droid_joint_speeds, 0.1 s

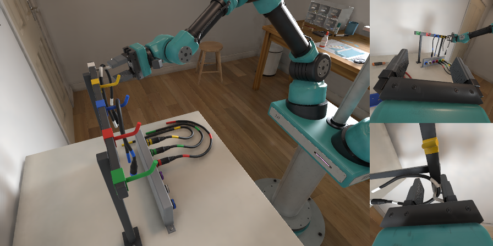R joints -10 40 87 -13 -23 83, 860 -164 349, 94 32 -13, 14 1 99, 39. L joints 56 3 135 96 93 24, 347 405 339, 85 -46 28, -47 -88 0, 94. Camera 864 480 665, -25 -72 -65, -94 33 1

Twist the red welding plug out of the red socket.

[-0.03, -0.23, 0.56, 0.26, -0.24, -0.05, 0.59, 0.00, 0.00, 0.00, 0.00, 0.00, 0.00, 0.00]
